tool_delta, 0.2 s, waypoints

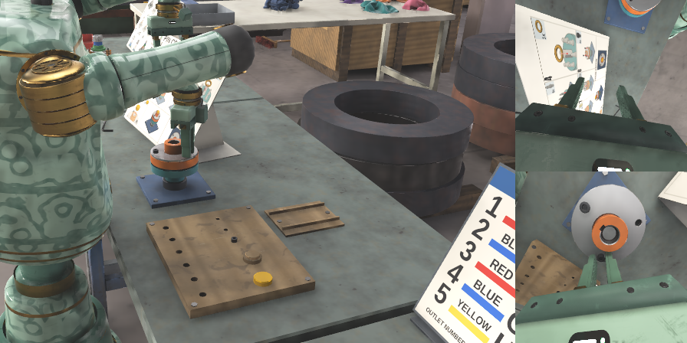R -141 581 1321, 1 100 -1, 19 1 98, 17. L -211 441 1584, 4 100 -8, -92 0 -39, 59. Base. Camera 683, 2 43 90, 100 -4 0

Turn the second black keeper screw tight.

R501500500499501445500 L500500500
